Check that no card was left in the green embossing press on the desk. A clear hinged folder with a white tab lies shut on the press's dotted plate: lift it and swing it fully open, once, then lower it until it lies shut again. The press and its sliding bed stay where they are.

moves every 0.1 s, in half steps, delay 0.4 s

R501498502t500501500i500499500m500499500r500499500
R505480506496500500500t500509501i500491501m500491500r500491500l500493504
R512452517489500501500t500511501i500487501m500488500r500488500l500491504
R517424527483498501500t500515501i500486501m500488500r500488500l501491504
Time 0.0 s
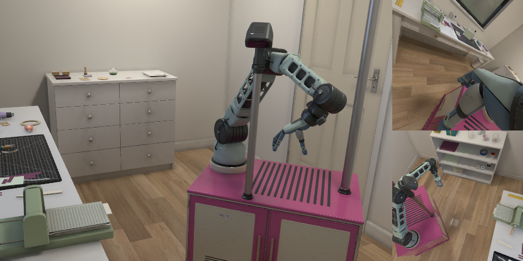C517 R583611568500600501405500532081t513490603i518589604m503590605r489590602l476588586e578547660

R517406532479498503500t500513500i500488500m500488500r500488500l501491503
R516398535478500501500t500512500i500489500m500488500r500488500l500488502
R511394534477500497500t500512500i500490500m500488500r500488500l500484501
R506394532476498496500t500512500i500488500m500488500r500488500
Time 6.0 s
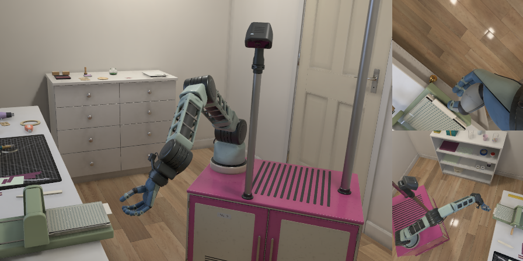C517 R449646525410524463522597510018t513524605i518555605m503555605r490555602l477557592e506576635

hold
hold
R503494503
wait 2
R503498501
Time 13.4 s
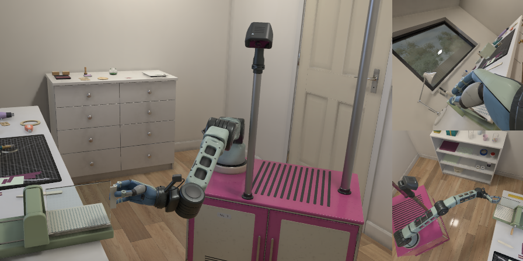C517 R448622497433486427428491568003t513533605i518550604m503548607r489553602l477546592e526612611

R491506524470510477500
R490508522471510476500
R492510521471510476500
R490512522474510477500
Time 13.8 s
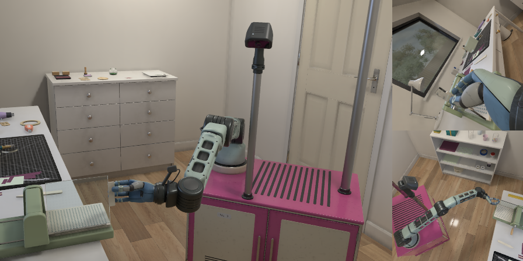C517 R446622503426481435433518572003t513533605i518550604m503548607r489553602l477546592e525609612

R490512522473510475500t501506497
R492512521473510475500
R493514519473510475500t501504498
R493516519472510473500
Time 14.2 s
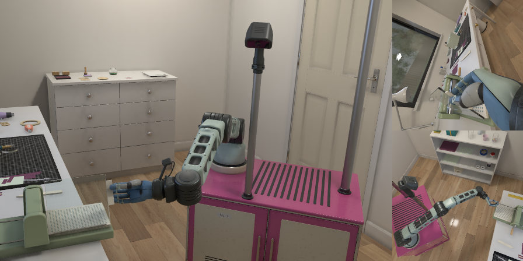C517 R443624508418481446444545569003t513534605i518550604m503548607r489553602l477546592e523606614

R494516516474508472500
R493516514476508471500
R495516513476508471500
R493516514476508471500
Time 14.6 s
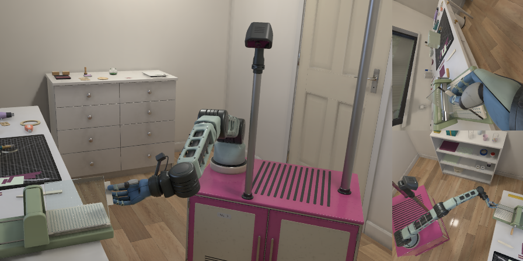C517 R441627513411487456459567561002t513535604i518550604m503548607r489553602l477546592e519603616

R495518513476506471500
R494518511478506471500t498504499
R495518509477504469500
R495520509477504469500e472478521
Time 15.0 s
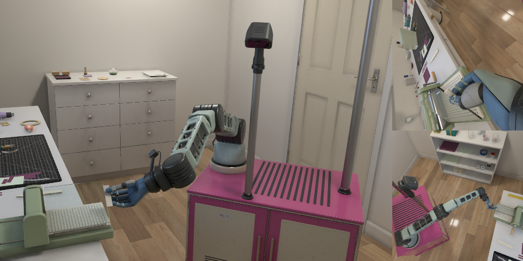C517 R440632516407498463479585549002t514535604i518550604m503548607r489553602l478546592e514599619

R496514506481502473500
R497512503486500480500
R499504503491500489500
R501498502
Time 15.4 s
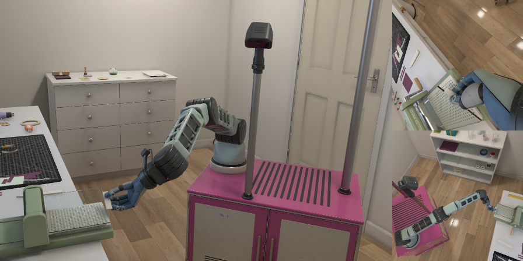C517 R438637519407513467501594534001t514535604i518550604m503548607r489553602l478547592e508594623

hold
hold
R500498500499500498500t500501500m500498499
Rt501500500m500499500l501500500
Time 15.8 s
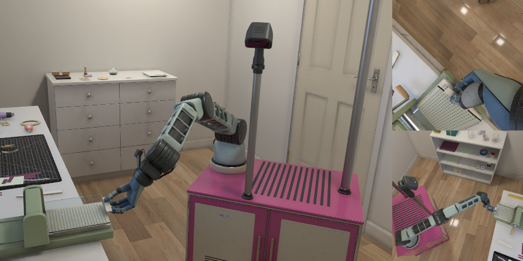C517 R438640520409523466516596523001t513536604i518550604m503548607r489553602l477547592e504590626

R501500502497500497500t500498500i500502500m500502500r500502500l500502500
R503500503497500497500t500497500i500503500m500503500r500503500
R505500506497500497500t499496500i500505500m500504499r500505500l500505500
R509502505496500495500t500490500i500509501m500509499r500508500l500508500
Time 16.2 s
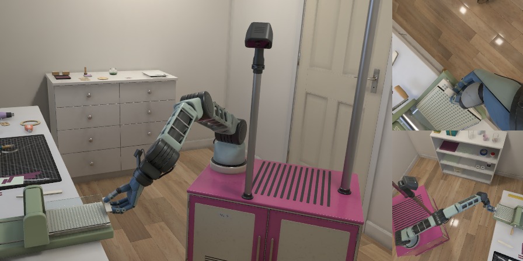C517 R438641520409524466517596523001t513535604i518550604m503548607r489553602l477547592e504590627

R510504507493500494500t500486500i500513501m500512498r500510500l500511500
R512506508491500495500m501512498r500506500l500508500
R523504512492500497500t500492500m500505499r500501500l499507499
R533500516495500498500i500501500m500499500r500497500
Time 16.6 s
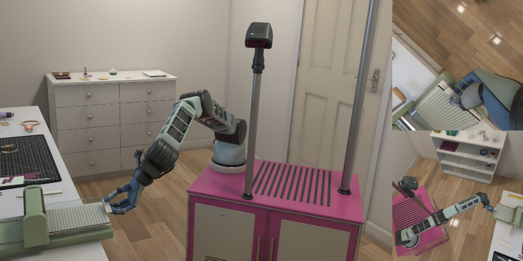C517 R438641521410525465519596520009t513532604i518554604m503553607r489557602l478551592e503589628

R549492521i500498500
R563484526497500499500i500495500l500501500
R571474531497500499500i500496500
R574470532497500499500
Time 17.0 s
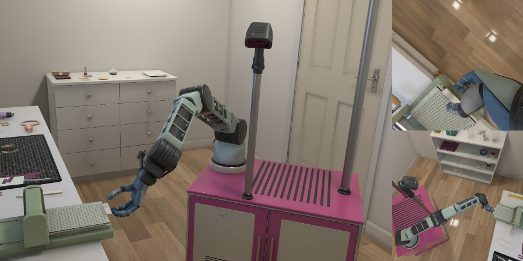C517 R442643522410526464522596515033t513519604i518565605m503564605r489564602l477561592e503584631

R565470527
R549476520499500498500
R526486513
R509494505
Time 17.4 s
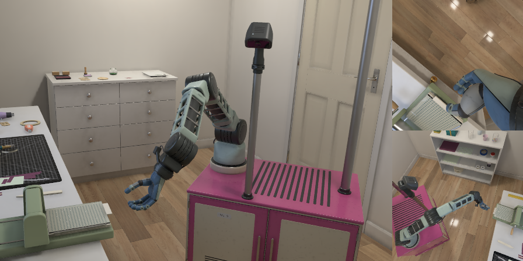C517 R456639528410525463522597513031t513518604i518561605m503562605r489562602l477563591e508573636

hold
hold
hold
hold
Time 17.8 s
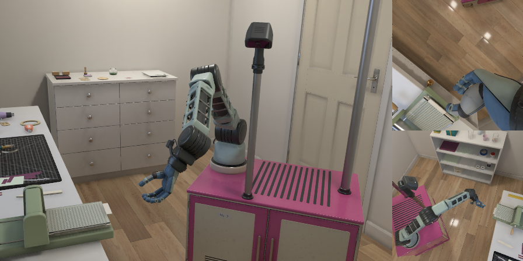C517 R464635532411526463523597513031t513518604i518561605m503562605r489562602l477563592e512566641

hold
hold
hold
hold
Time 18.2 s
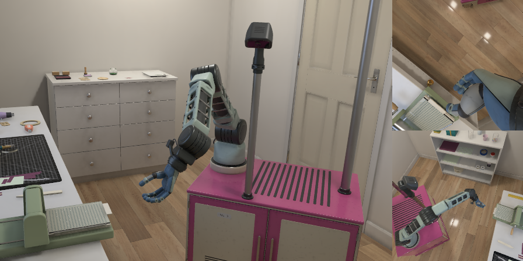C517 R464635531411526463523597513031t513518604i518561605m503562605r489562602l477563592e512566641

hold
hold
hold
hold
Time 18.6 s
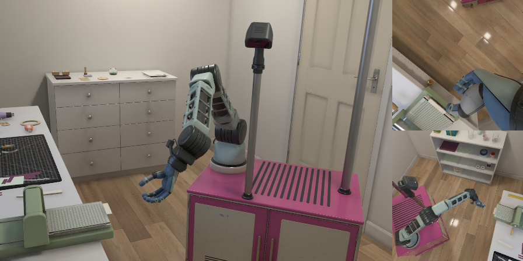C517 R464635531411526463523597513031t513518604i518561605m503562605r489562602l477563592e512566641

done
